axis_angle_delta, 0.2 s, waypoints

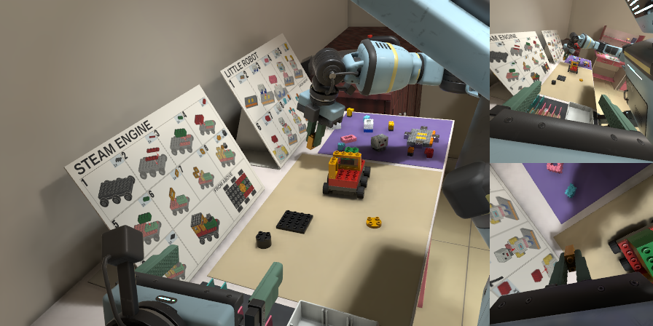R 610 -388 71, 24 -7 -97, -93 26 -25, 15. L 416 306 266, 18 -96 -23, -98 -18 0, 110. Base. Camera 182 586 577, 49 -73 -47, -85 -51 -10

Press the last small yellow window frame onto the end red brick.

right position: -3.7 3.1 3.4; rotation: -0.24 -0.57 0.78 7.6; gripper: 0.0
left position: 0.0 0.0 0.0
base: 0.0 0.0 0.0
